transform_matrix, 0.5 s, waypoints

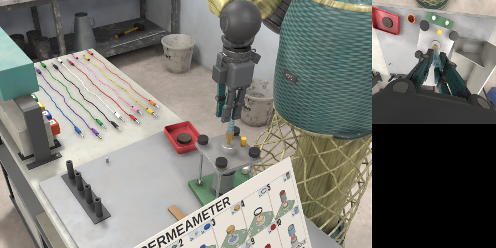R 559 158 316, 1 0 -100, 6 100 0, 14. Base. Camera 1047 772 840, -41 -69 -59, -87 49 4
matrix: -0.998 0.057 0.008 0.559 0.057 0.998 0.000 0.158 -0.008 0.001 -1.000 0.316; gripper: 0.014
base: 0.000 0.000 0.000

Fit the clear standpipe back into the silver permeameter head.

matrix: -0.998 0.057 0.007 0.560 0.057 0.998 0.000 0.159 -0.007 0.000 -1.000 0.304; gripper: 0.000
